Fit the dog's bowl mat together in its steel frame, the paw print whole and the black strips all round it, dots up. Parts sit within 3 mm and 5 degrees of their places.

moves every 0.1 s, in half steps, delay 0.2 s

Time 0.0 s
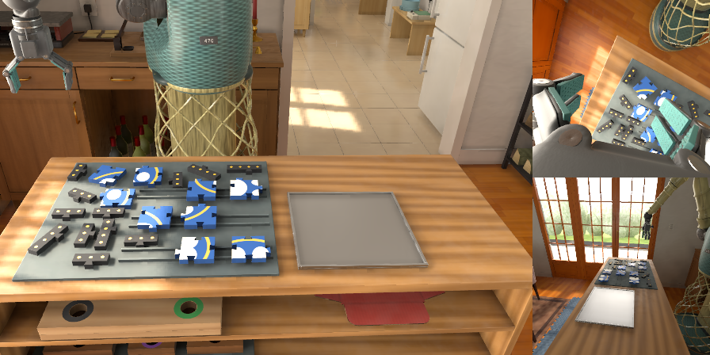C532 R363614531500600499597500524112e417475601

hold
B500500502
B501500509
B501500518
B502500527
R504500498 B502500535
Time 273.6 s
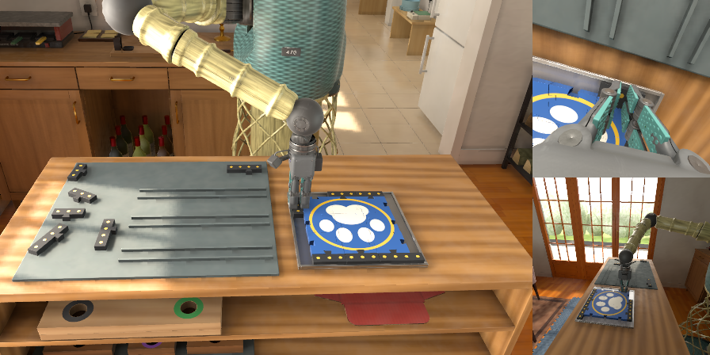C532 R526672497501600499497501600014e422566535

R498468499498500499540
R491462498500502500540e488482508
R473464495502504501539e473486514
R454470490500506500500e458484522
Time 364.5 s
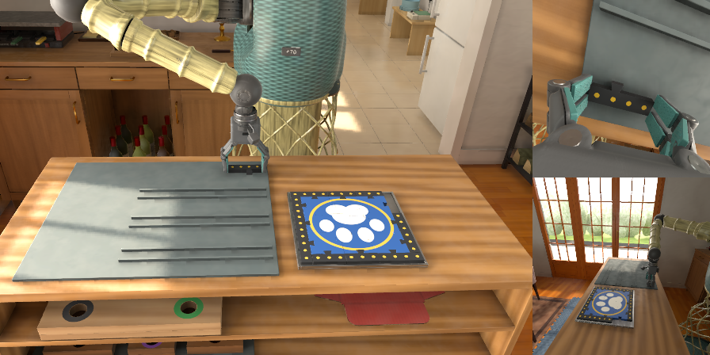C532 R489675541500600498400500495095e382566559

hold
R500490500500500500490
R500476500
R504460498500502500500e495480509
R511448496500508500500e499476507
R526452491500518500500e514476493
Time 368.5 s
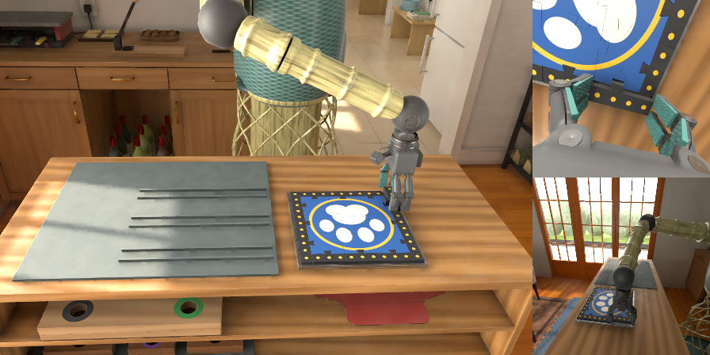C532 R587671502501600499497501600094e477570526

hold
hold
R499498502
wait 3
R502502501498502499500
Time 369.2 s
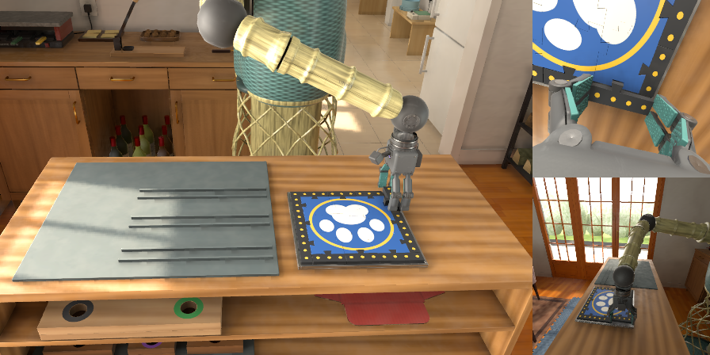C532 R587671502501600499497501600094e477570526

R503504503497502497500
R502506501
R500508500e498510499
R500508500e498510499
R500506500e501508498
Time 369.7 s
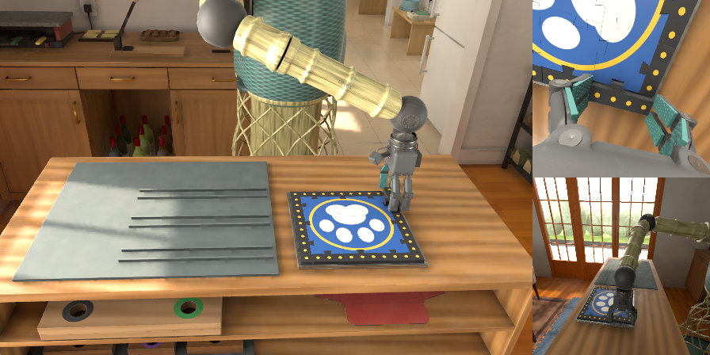C532 R588672503502600498498502600094e477570526

R499506502
R499508502
hold
hold
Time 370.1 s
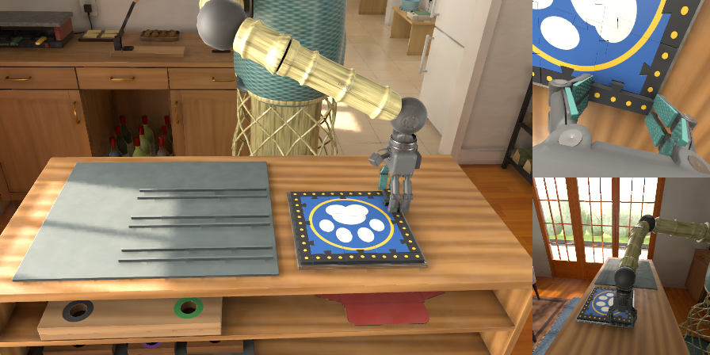C532 R587673502502600497497503600094e477571525

hold
R502502501
R502498501502500501513
hold
hold
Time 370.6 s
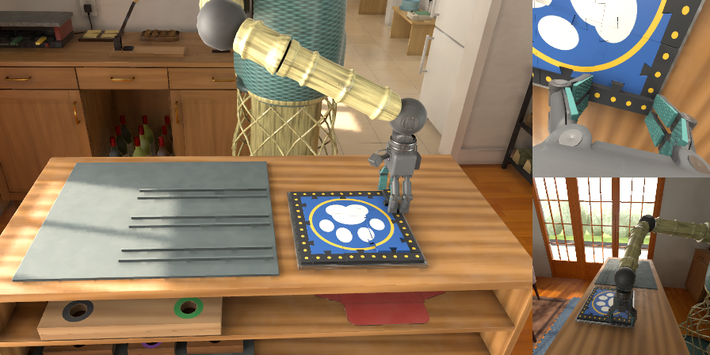C532 R587673502501600498497502600096e477571525

hold
R498496499
R500484500
R500472500
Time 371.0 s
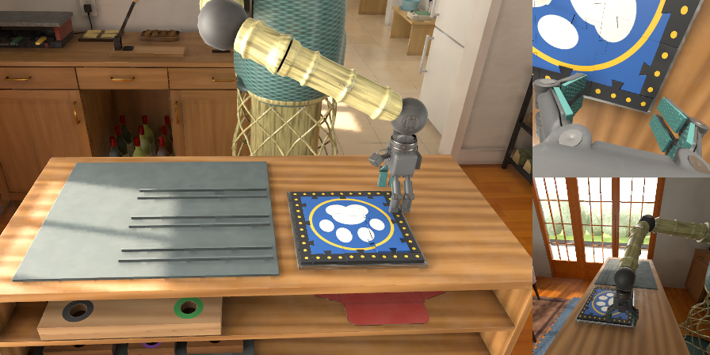C532 R587673502501600498497502600107e477571526

R496474492
R496486483
R498496487503498500500
hold
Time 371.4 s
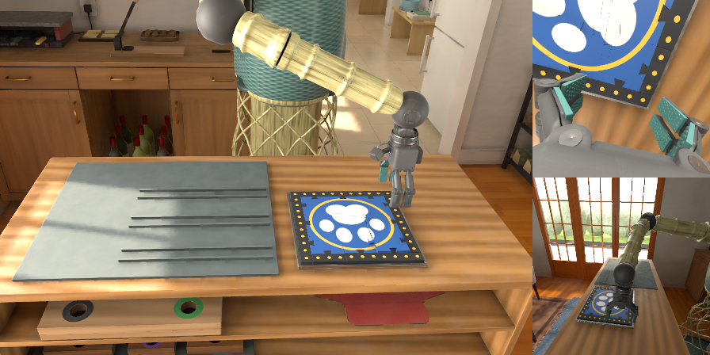C532 R587668501501600498497502600107e476568526

hold
R500498500499500502460
R500500500500500500460e498508499
R500500500500500500460
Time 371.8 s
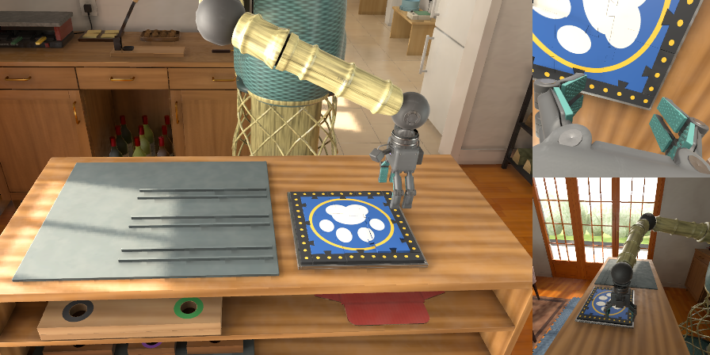C532 R587668500501600499496501600107e477568526

R500500500500500500460
R500500500500500500460
R502500501500500500460
R500500500500500500473
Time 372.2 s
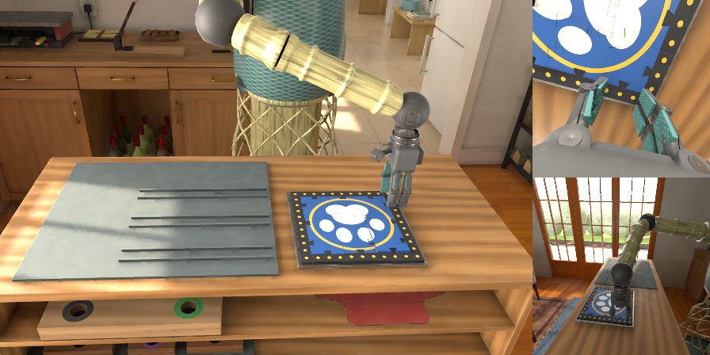C532 R587668500501600499496501600040e476569526

hold
hold
R500504497
R498508493
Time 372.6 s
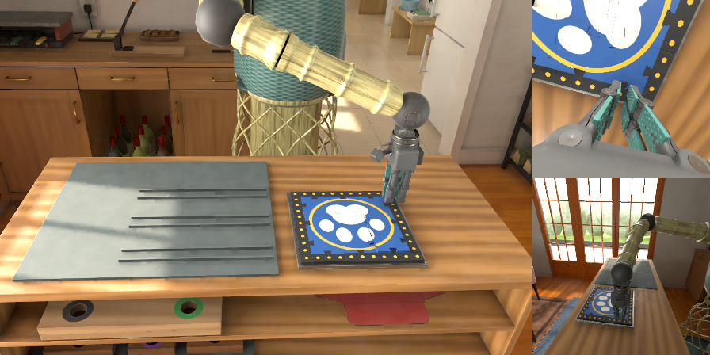C532 R587668500501600499496501600014e476569526

R498512496
R498514499
R500514500
R503514500
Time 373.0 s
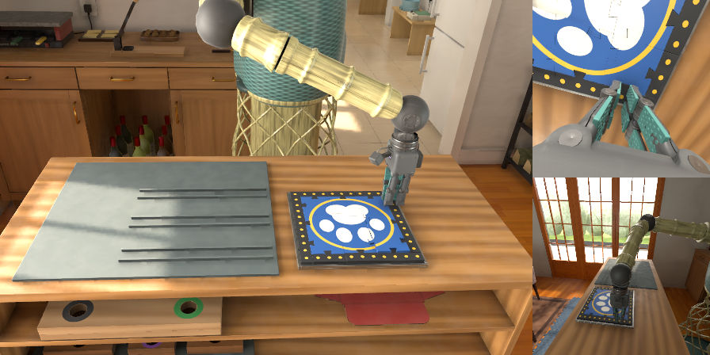C532 R586670499501600499496501600014e476570526

R502512501
R500512500
hold
hold
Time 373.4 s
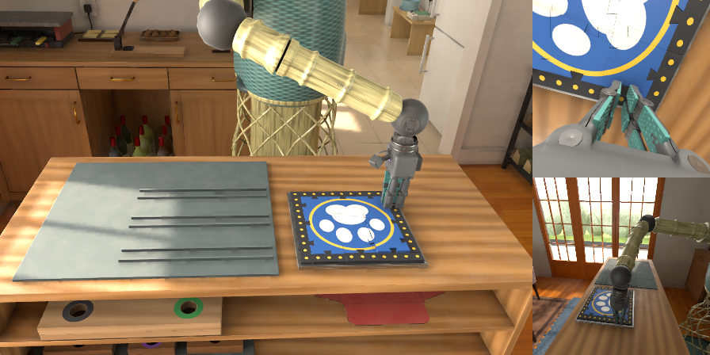C532 R587672499501600499496501600013e477571525

R500506500
R500500500500500500540e496506499
R500494500500500500540
R500488500498500499540
R500482500498502499529
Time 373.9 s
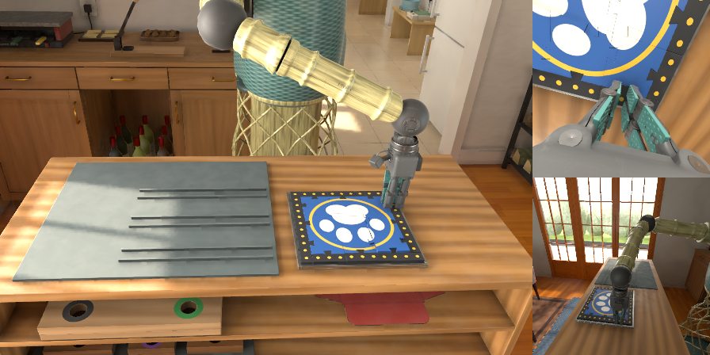C532 R587672499501600499496501600025e477571525

R500480497500506500500
R498482493500516500500
R495486488500528500500e496490502
R493488481500534500500e494498500
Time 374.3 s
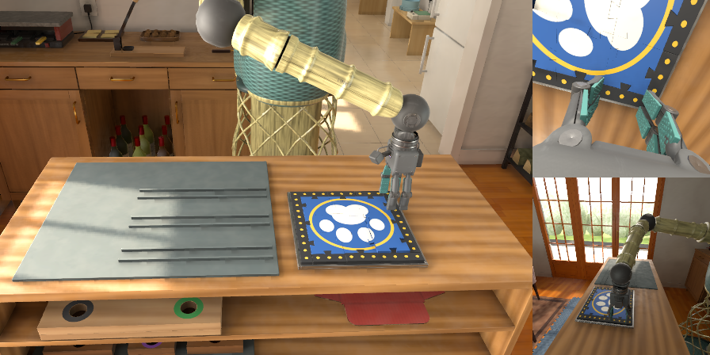C532 R586668499501600499500501600066e476568526

R491492474500538500500
R491496471501538498500
R489500472501538498500
R489500472500538500500e500498500
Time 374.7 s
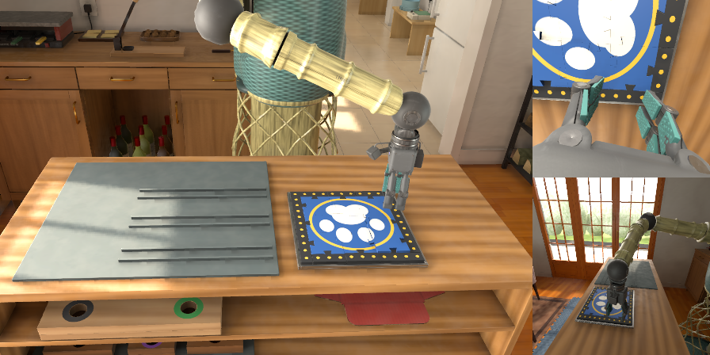C532 R585666494501600499527501596066e476567526

R489500472499538502500e500500500
R489500472500538500500e498504499
R491500471500536500500
R488500471500536500500
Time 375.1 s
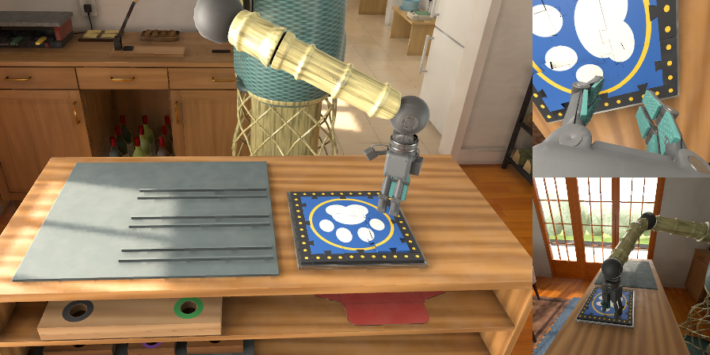C532 R582666488501600499553500585066e475567526

R489500472500538500500
R491500474500538500500e500502500
R491500471499538502500e503504500
R489500472500538500500e503500500
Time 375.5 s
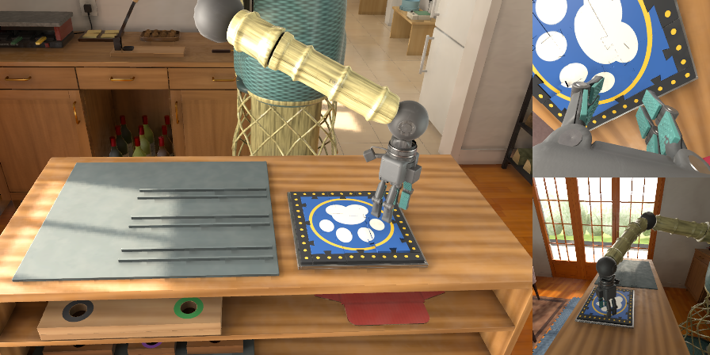C532 R580666481501600499575499566066e476567526

R491498474500538500500e503500500
R491500477500536500500
R493504481500536500500
R494506482500538500500
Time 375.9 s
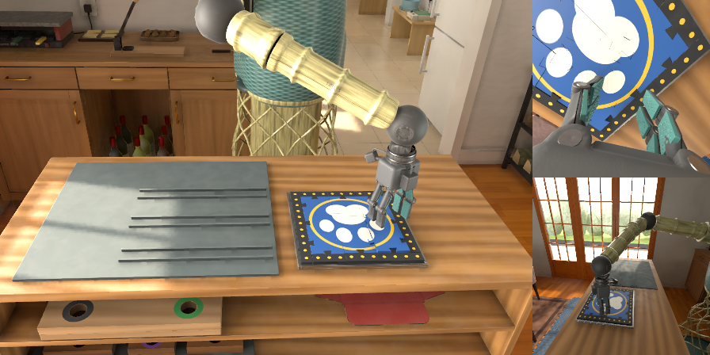C532 R578666475501600499591499541066e476567526

R496508486499538502500e507502501
R496510489499532502500
R496510492500524500500
R497508495498516499500
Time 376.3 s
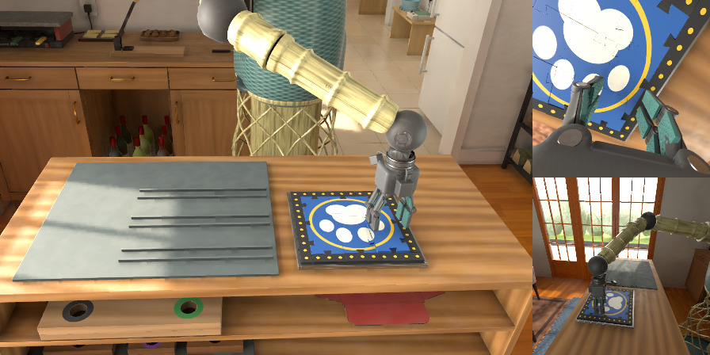C532 R576667472500600499599500514066e478567526

R500506497498508499500
hold
R500502500
R500508500
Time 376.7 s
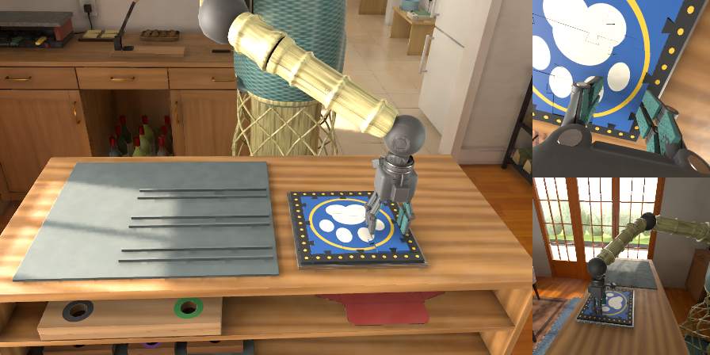C532 R576669470501600499600499504066e478567526

R500514500
R500514500
R500512500
R499512502
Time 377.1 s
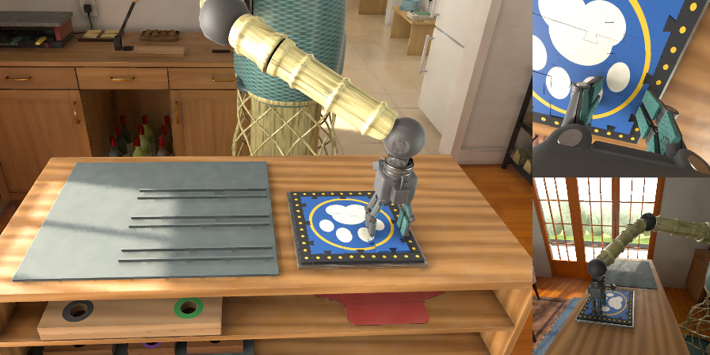C532 R576671470501600499600499504066e479569526

R499514502
R500516500502500501497
R499516502502500501508
hold
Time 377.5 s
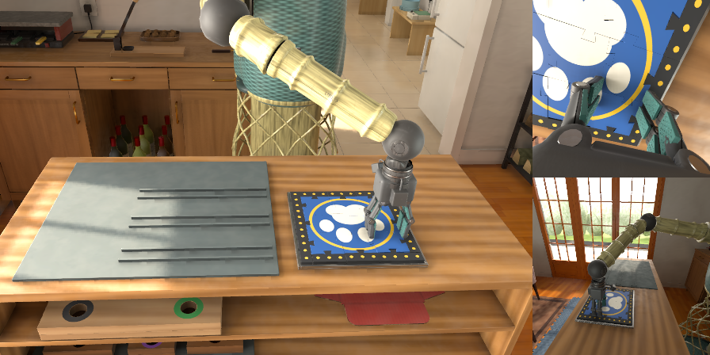C532 R576672470501600498600499504066e479569526

hold
hold
hold
R500506500e496508499
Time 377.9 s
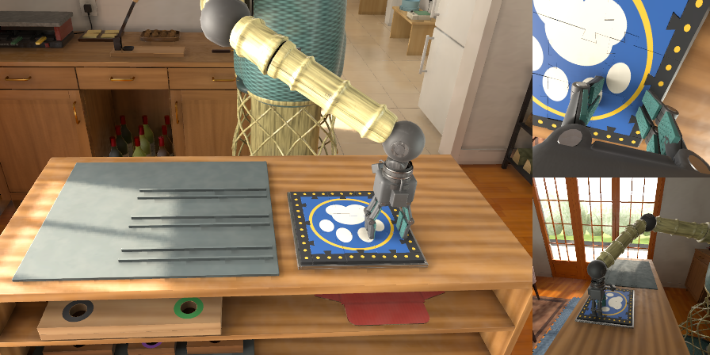C532 R576672470501600499600499504066e479569526

R500498500500500500540e493504499
R500484500500500500540
R499466502500500500540
R497444503500500500528
